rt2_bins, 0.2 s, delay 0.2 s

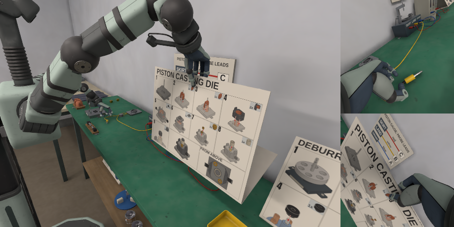R 462 -539 447, 7 0 -100, 96 25 7, 0, tips 14 32 104, 18 43 106, 4 40 103, -10 38 101. L 462 361 30, -18 -43 -88, -92 39 0, 13, tips 14 -22 90, 14 -57 92, 5 -37 62, -8 -34 56. Base. Camera 75 -927 570, 56 74 -38, 80 -60 0

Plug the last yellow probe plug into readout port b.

0 128 128 128 128 128 128 255 128 128 128 128 128 128 128 128 128 128 128 128 127 122 119 128 128 128 215 128 128 128 128 128 128 128 128 128 128 128 128 128 128 128
